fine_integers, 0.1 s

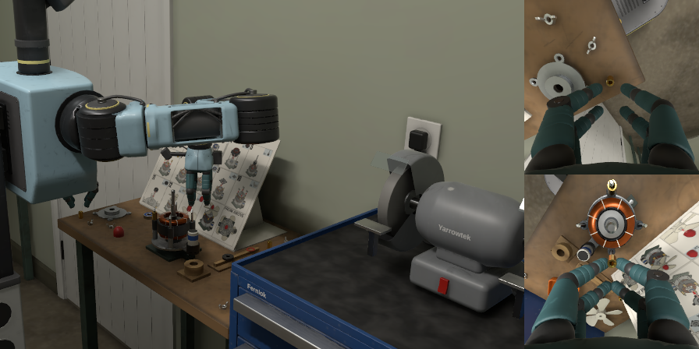R 401 -92 138, 1 0 -100, 70 72 0, 6, tips 19 -11 131, 19 12 131, -19 6 129, -19 -7 129. L 284 295 45, 0 0 -100, -87 50 0, 23, tips 19 19 131, 19 -20 131, -19 -20 131, -19 20 131. Base. Camera -509 -1252 705, 66 68 -32, 73 -68 3
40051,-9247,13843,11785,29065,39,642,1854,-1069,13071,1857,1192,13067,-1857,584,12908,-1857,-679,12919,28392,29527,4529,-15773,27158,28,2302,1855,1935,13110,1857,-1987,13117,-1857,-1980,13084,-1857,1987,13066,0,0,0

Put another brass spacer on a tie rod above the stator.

40140,-9310,13401,11782,29067,28,0,1854,-457,12894,1857,302,12757,-1857,128,12724,-1857,-251,12720,28389,29549,4520,-15773,27154,34,2307,1855,1938,13107,1857,-1996,13112,-1857,-1901,13074,-1857,1932,13056,1,8,-1
